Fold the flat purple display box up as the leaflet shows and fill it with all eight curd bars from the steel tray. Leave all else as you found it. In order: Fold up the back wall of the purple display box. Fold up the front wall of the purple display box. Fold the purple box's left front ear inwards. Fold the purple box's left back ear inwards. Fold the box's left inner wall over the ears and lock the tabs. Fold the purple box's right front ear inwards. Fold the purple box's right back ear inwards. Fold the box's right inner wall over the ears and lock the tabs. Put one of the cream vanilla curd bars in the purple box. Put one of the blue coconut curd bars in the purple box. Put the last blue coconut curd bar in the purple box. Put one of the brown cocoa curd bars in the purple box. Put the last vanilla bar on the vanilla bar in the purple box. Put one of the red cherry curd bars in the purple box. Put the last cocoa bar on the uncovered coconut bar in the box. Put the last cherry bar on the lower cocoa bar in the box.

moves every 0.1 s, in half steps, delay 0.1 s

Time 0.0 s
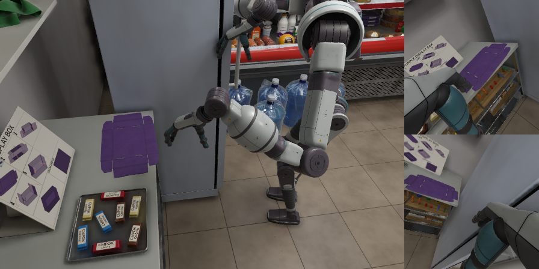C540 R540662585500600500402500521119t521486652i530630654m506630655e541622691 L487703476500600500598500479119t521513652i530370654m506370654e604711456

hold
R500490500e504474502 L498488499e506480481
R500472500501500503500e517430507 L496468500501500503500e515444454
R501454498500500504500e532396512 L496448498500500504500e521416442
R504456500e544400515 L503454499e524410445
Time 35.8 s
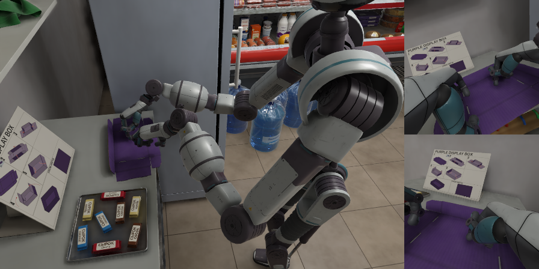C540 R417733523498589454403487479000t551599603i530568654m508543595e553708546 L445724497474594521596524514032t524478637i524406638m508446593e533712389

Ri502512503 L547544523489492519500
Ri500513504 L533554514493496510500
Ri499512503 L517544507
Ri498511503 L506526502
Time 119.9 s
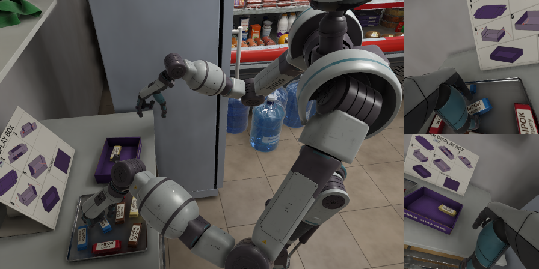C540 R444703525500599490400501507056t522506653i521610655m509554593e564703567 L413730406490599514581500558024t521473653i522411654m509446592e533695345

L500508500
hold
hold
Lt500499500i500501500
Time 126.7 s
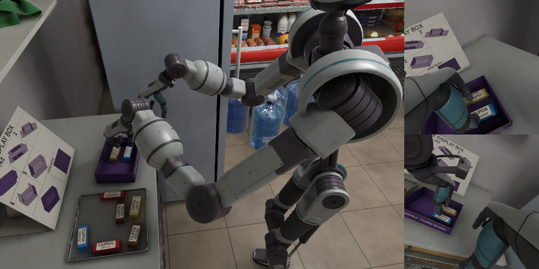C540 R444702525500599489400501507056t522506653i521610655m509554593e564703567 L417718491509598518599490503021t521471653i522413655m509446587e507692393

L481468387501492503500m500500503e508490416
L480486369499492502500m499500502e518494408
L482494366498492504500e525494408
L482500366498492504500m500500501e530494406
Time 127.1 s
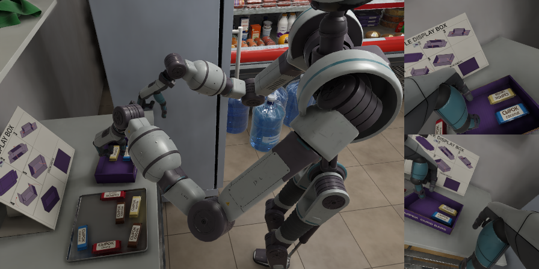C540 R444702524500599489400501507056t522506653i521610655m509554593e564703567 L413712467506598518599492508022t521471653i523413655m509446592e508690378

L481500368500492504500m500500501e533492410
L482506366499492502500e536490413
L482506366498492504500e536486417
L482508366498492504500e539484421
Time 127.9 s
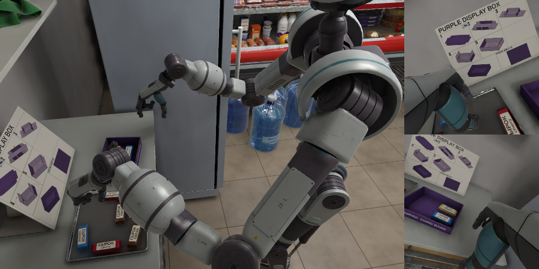C540 R445703525500599489400501507056t522506653i521610655m509554593e564703567 L405716412499598518598498519022t521471653i523413655m508446593e523685343

L485526389499494502500
L487526400498494504500
L488522412498494504500
L494514449
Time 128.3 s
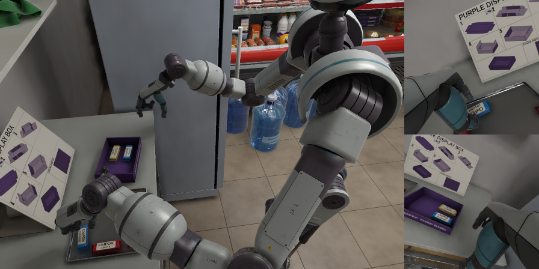C540 R444702525500599489400501507056t522506653i521610655m509554593e564703567 L401721389496598517597500524022t521471653i523413655m508446593e530682332

L498504480
hold
hold
hold
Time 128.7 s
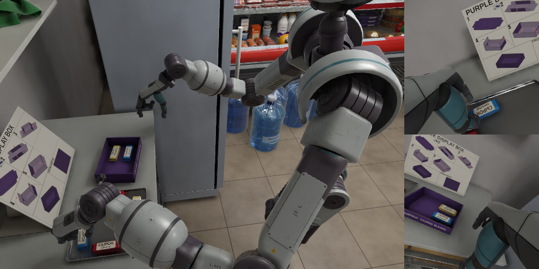C540 R444702525500599490400501507056t522506653i521610655m509554593e564703567 L401722385496598517597500525022t521471653i523413655m508446593e532681330

hold
L496512520
L494526534
L495538533
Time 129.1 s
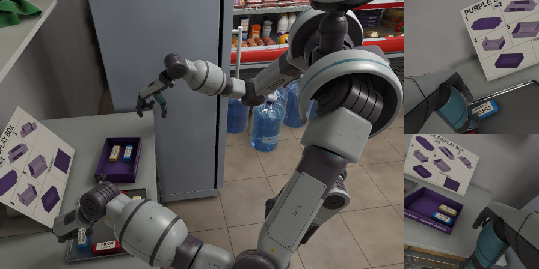C540 R445702524500599490400501507056t522506653i521610655m509554593e564703567 L400723387495598517597500525022t521471653i523413655m508446593e531682331

L497538516500498500500
L499538506
L502532501
L501518498
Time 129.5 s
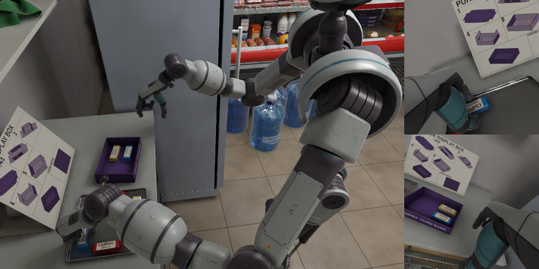C540 R444702525500599490400501507056t522506653i521610655m509554593e564703567 L400731391496598517597500525022t521471653i523413655m508446593e531686335

hold
hold
hold
Lt501498500i500501500
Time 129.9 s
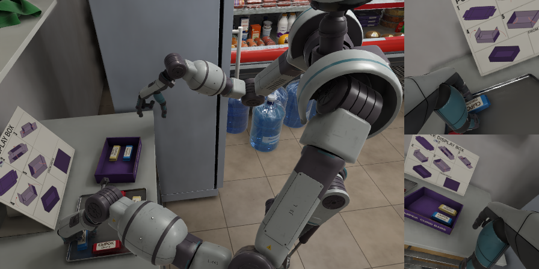C540 R444702525500599490400501507056t522506653i521610655m509554593e564703567 L400732391495598517597500525022t521471653i523413655m508446593e531686336

Lt500495500i500504500
hold
Lt500496500i500504500
Lt500496500i500504500
Li500504500
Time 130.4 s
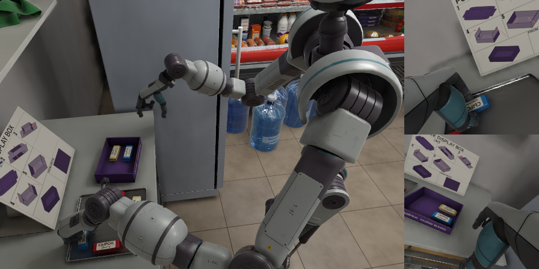C540 R444702525500599490400501507056t522506653i521610655m509554593e564703567 L400732391495598517597500525015t521467653i523416655m508446593e531686336

Lt500501500i500501500
Lt500498499i500503499m500500499
Lt501496499i501504499m500501496
Lt501495499i501504499
Lm500500496
Li500504499m500500496
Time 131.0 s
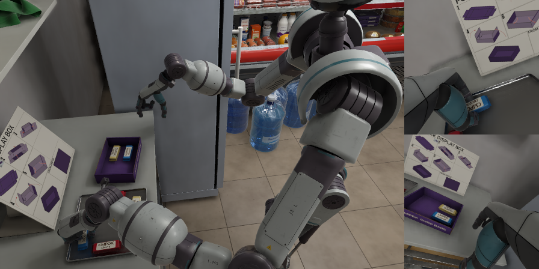C540 R444702525500599490400501507056t522506653i521610655m509554593e564703567 L400732391495598517597500525013t522465653i523418655m508446590e531686336

Lm500500496
L500496500m500500496
L500482500
L500466500
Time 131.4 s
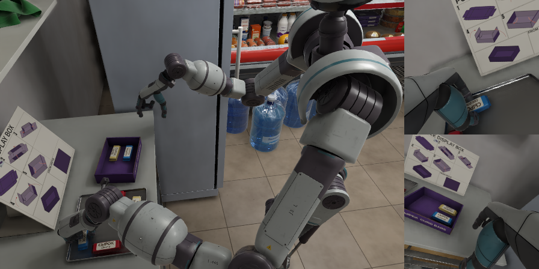C540 R444702525500599490400501507056t522506653i521610655m509554593e564703567 L400732391496598517597500525013t522465653i523418654m509446585e531686336

L500452504e490482489
L502446512499502502500
L502438529499504502500
L506438551498506504500
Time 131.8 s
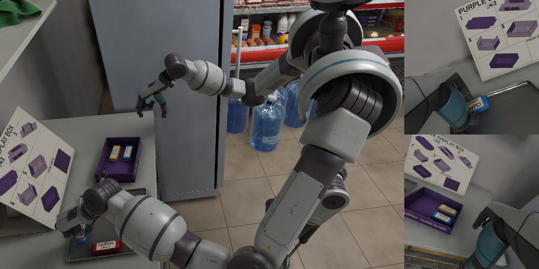C540 R444702525500599490400501507056t522506653i521610655m509554593e564703567 L400723392495598517597501525013t522465653i523418654m509446584e530683334

L509448585499508506500
L514466609499510508500
L515482626499510508500e476522551
L514488633498510510500e474522559
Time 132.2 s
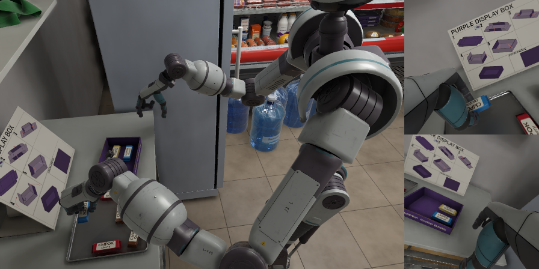C540 R445702525500599490400501507056t522506653i521610655m509554593e564703567 L402713407492598517598505520013t522465653i523418654m509446584e526685339

L515496635498512510500e476526566
L518502634499512508500e479528569
L517504632499512508500e479528569
L514502628500512511500e480524570
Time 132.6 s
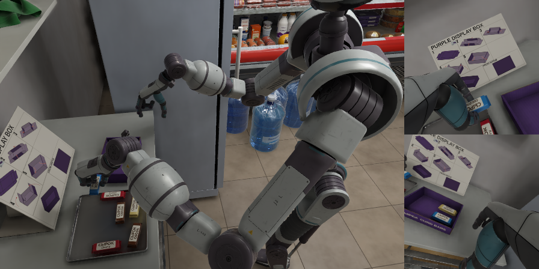C540 R444703525500599490400501507056t522506653i521610655m509554593e564703567 L405712435486598516599512512013t522465653i523418654m509446584e521690352

L513508615500510509500e485522565
L513512601499508506500e489520561
L511522585499508506500e495518552
L510528572499506506500e501518544
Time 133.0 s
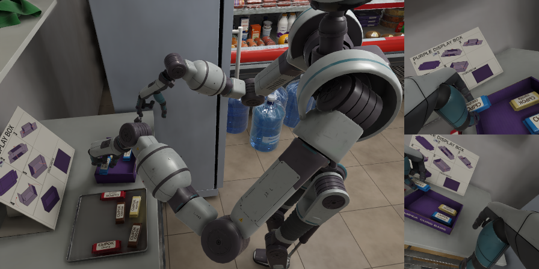C540 R444702525500599490400501507056t522506653i521610655m509554593e564703567 L408713459482597516598518505013t522465653i523418654m509446584e517694366

L506522542500504504500
hold
hold
hold
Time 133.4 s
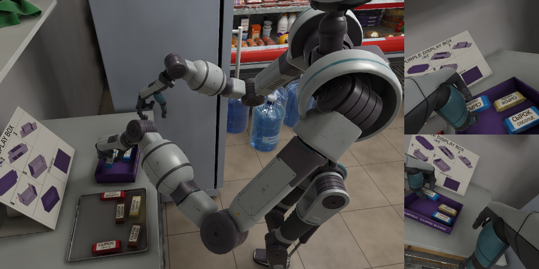C540 R444703525500599490400501507056t522506653i521610655m509554593e564703567 L409717469479596517598521501013t522465653i523419654m509446584e517697372

hold
hold
L495528502
L490556502
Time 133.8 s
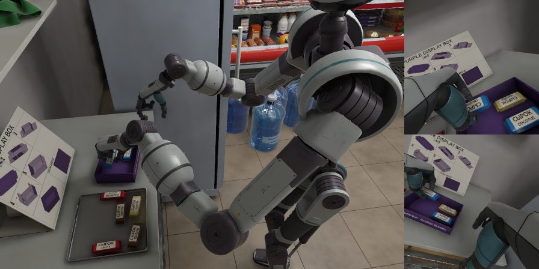C540 R444702525500599490400501507056t522506653i521610655m509554593e564703567 L409717469479596517598521502013t522465653i523419654m509446584e517697372

L491566500
L489550500
L492536499
L494528499e503502503
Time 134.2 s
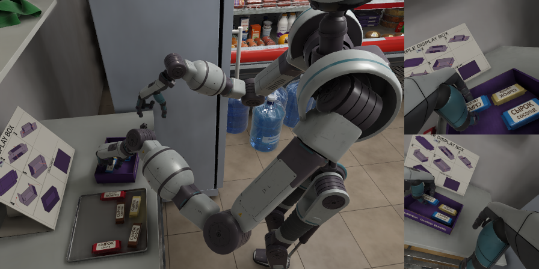C540 R444702525500599490400501507056t522506653i521610655m509554593e564703567 L407728469480596517598520501013t522465653i523419654m509446584e520699373

L496518498
hold
L501504498500498500500
hold
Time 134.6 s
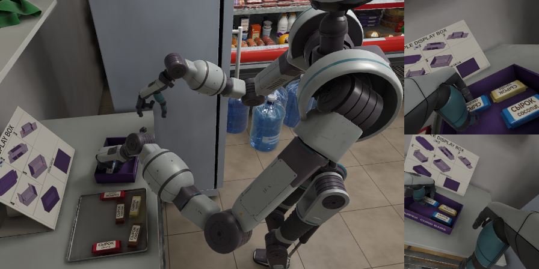C540 R445702525500599490400501507056t522506653i521610655m509554593e564703567 L406732469479596517598521502012t522465653i523418654m509446584e520700374

hold
Lt499497500i500503500m500499499
Lt500499500i500501500m500499500
Lt500501500i500500499m500501500
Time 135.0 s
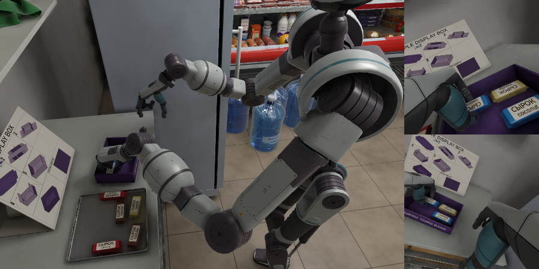C540 R445702525500599490400501507056t522506653i521610655m509554593e564703567 L406732469479596517598521502012t522465653i523418655m509446583e520700374

L500504500i500500499m500501501
Lt500502500i500499500
Lt500502500
Lt500505500i500497500
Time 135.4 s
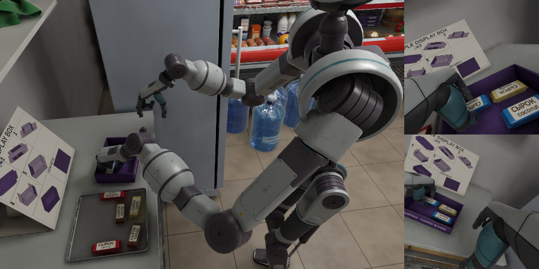C540 R445702525500599490400501507056t522506653i521610655m509554593e564703567 L406732469479596517598521502013t522465653i523416654m509446584e520700374

hold
Lt500506501
Lt500506501i499500500
Lt500506501
Lt500506501
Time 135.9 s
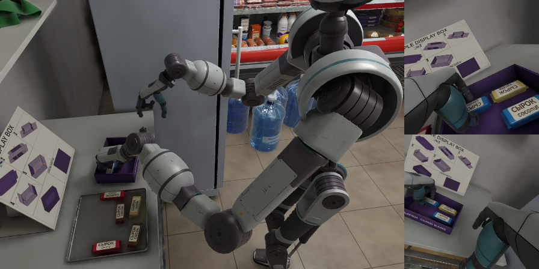C540 R445702525500599490400501507056t522506653i521610655m509554593e564703567 L406732469479596517598521502016t522467652i523414654m509446584e520700374

L502500501t500506501i500501500
L504486500t500506501
L509468500t500506501
L511450500t500501500i500499500m500500502
